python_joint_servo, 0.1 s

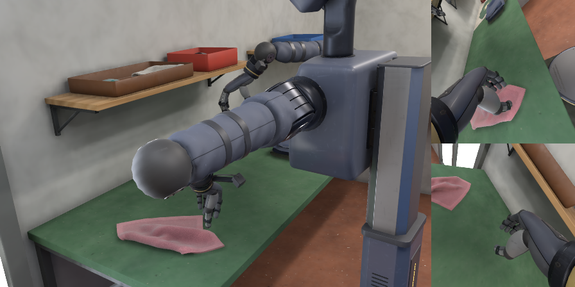R joints 100 57 -89 125 78 -64 38, 471 -139 293, 0 -1 -100, 82 57 0, 41, tips 15 19 124, 22 75 125, 4 75 125, -13 76 122, -28 77 109. L joints 45 88 -81 143 57 -33 -8, 297 217 97, 10 4 -99, -39 92 0, 38, tips 15 -20 124, 21 -73 125, 4 -73 125, -12 -74 122, -27 -76 109. Torso joints 729. Base. Camera -365 957 647, 62 -72 -32, -77 -63 -5
right.servo_j([1.754, 0.994, -1.560, 2.189, 1.360, -1.123, 0.665])
right.gripper.move(0.041)
right.move_thumb(0.015, 0.019, 0.124)
right.move_index(0.022, 0.075, 0.125)
right.move_middle(0.004, 0.075, 0.125)
right.move_ring(-0.013, 0.076, 0.122)
right.move_little(-0.028, 0.077, 0.109)
left.servo_j([0.785, 1.539, -1.417, 2.501, 0.998, -0.574, -0.133])
left.gripper.move(0.038)
left.move_thumb(0.015, -0.020, 0.124)
left.move_index(0.021, -0.073, 0.125)
left.move_middle(0.004, -0.073, 0.125)
left.move_ring(-0.012, -0.074, 0.122)
left.move_little(-0.027, -0.076, 0.109)
torso.move(0.729)
base.move(0.000, 0.000, 0.000)

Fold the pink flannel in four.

right.servo_j([1.752, 0.987, -1.563, 2.191, 1.347, -1.126, 0.685])
right.gripper.move(0.042)
right.move_thumb(0.015, 0.018, 0.124)
right.move_index(0.021, 0.075, 0.125)
right.move_little(-0.028, 0.078, 0.109)
left.servo_j([0.798, 1.533, -1.404, 2.490, 1.036, -0.588, -0.144])
left.move_thumb(0.015, -0.020, 0.125)
left.move_ring(-0.013, -0.074, 0.122)
